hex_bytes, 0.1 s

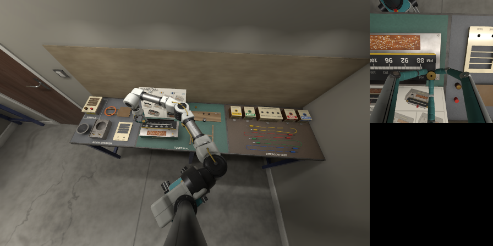R -366 964 522, 0 100 0, -84 0 54, 25, tips 0 -19 199, 16 9 200, -16 9 199. Base. Head -35 62. Camera 1080, 0 89 46, 100 0 0

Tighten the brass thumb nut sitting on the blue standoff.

7F580180A8008018B1F598008198007EA7ED8008147F5800800800800800800
